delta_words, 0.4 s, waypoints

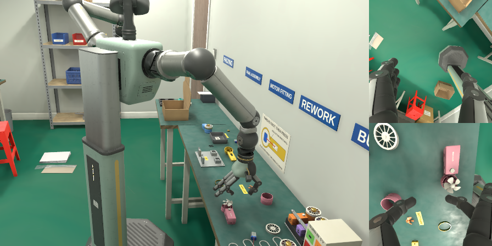R 248 657 984, 1 100 0, -100 1 -7, 57, tips 0 -38 135, 23 102 129, 0 37 137, -23 100 131. L -390 352 1910, 0 100 0, 71 0 -71, 126, tips 0 76 145, 23 -74 147, 0 -74 147, -23 -74 147. Base. Camera 727, 1 35 94, 100 -4 0

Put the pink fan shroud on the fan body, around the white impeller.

R right 120 down 12 away 44 cw 1 open 1t500499500i500500500m500500500r500503497 L right 2 up 1 B500500500
